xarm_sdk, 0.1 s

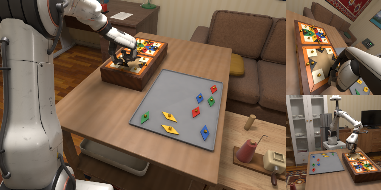R 709 -41 106, 0 0 -100, 43 -90 0, 0, tips 25 52 155, 26 79 157, 9 62 100, -14 57 89, -30 56 81. Base. Camera -87 -218 578, 77 8 -63, 13 -99 3
arm.set_servo_cartesian([709.0, -41.1, 106.1, 180.0, 0.2, 25.7])
arm.set_gripper_position(0)
arm.move_thumb(24.5, 52.3, 155.1)
arm.move_index(25.8, 79.3, 157.1)
arm.move_middle(9.4, 61.6, 100.2)
arm.move_ring(-13.9, 57.4, 89.0)
arm.move_little(-30.0, 55.9, 80.5)
base.move(0.0, 0.0, 0.0)

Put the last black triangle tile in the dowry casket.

arm.set_servo_cartesian([709.5, -40.9, 104.3, 180.0, 0.2, 26.0])
arm.move_thumb(24.1, 55.1, 154.1)
arm.move_index(26.2, 77.9, 156.4)
arm.move_middle(9.3, 61.5, 100.9)
arm.move_ring(-14.1, 57.5, 88.7)
arm.move_little(-29.5, 55.9, 80.5)
base.move(0.0, 0.1, 0.0)
